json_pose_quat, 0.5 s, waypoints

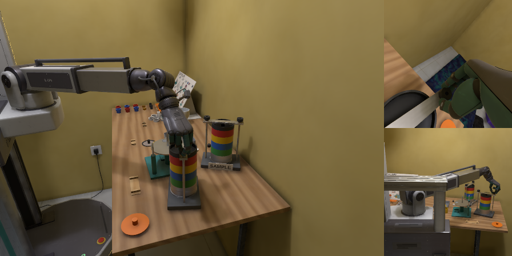R 485 -664 1018, 1 0 -100, 4 -100 0, 19, tips 14 30 122, 24 63 123, 6 65 123, -8 29 71, -16 30 61. Base. Camera 204 -1239 1376, 43 80 -40, 88 -47 0
{"arm": {"position": [0.485, -0.664, 1.018], "rotation": [0.002, -1.000, -0.020, -0.004], "gripper": 0.019, "thumb": [0.014, 0.030, 0.122], "index": [0.024, 0.063, 0.123], "middle": [0.006, 0.065, 0.123], "ring": [-0.008, 0.029, 0.071], "little": [-0.016, 0.030, 0.061]}, "base": [0.000, 0.000, 0.000]}

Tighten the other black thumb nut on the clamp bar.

{"arm": {"position": [0.486, -0.664, 1.018], "rotation": [-0.001, -0.933, 0.361, 0.002], "gripper": 0.021, "thumb": [0.014, 0.029, 0.122], "index": [0.023, 0.064, 0.123], "middle": [0.006, 0.066, 0.123]}}
